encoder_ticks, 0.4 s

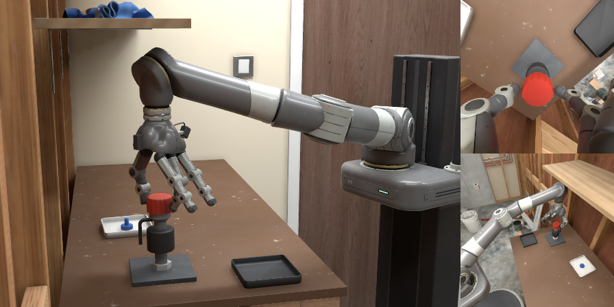R joints -27 81 -104 55 39 135 173, 766 -6 173, 0 0 -100, -31 95 0, 64, tips 0 -44 176, 30 125 157, 0 43 178, -30 125 157. Torso joints 740. Base. Camera 1327 1165 547, -53 -82 -21, -84 54 0
1737,2965,869,2670,2495,3585,4013,64,0,-44,176,30,125,157,0,43,178,-30,125,157,740,0,0,2048

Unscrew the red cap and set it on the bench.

1736,2965,870,2675,2500,3584,4017,52,0,-35,176,30,125,157,0,34,178,-30,125,157,740,0,0,2048
